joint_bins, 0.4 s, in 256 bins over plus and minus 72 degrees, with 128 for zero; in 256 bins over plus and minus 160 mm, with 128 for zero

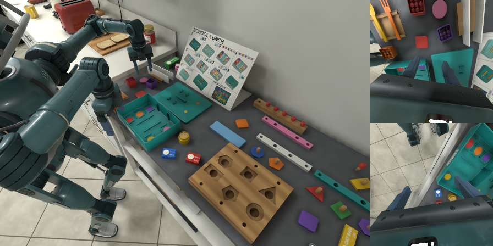R joints 117 23 -94 108 -64 88 -92, 362 -34 215, 0 1 -100, 8 100 1, 110. L joints 108 76 -95 113 99 -100 -31, 385 361 160, 0 0 -100, 93 37 0, 55. Torso joints 374. Base. Camera 641 -516 730, -5 67 -74, 100 3 -3

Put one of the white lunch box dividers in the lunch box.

117 154 117 144 110 121 124 255 117 135 125 104 119 137 128 47 128 128 128 128
